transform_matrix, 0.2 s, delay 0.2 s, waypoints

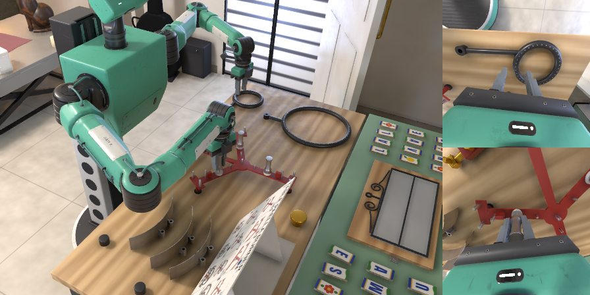R 478 -29 91, 1 -1 -100, 31 95 -1, 24. L 315 474 89, 0 0 -100, 13 99 0, 40. Base. Camera 968 -973 1006, -36 70 -62, 88 48 3
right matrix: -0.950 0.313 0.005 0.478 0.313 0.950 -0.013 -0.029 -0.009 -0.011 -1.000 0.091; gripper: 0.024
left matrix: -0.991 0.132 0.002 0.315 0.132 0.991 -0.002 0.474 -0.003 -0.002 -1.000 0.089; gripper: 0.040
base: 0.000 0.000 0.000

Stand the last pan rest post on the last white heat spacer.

right matrix: -0.950 0.313 0.005 0.479 0.313 0.950 -0.013 -0.027 -0.009 -0.011 -1.000 0.084; gripper: 0.000
left matrix: -0.991 0.132 0.002 0.315 0.132 0.991 -0.001 0.474 -0.002 -0.001 -1.000 0.089
base: 0.000 -0.001 0.000
